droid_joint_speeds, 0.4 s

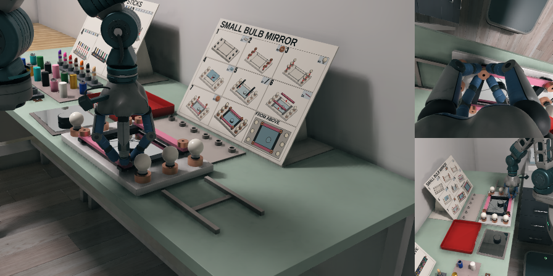R joints 18 19 7 145 0 28 -97, 405 -192 60, 0 0 -100, 50 87 0, 21, tips 0 -20 157, 19 0 158, 0 20 157, -21 0 158. Torso joints 590. Camera -69 -1047 501, 58 72 -38, 79 -62 4

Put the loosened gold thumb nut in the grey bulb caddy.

[0.00, 0.00, -0.02, -0.01, 0.00, 0.03, 0.00, 0.97, 0.000, 0.000, 0.000, -0.006, 0.000, -0.004, 0.000, -0.006, -0.002, 0.005, 0.000, -0.004, 0.000]
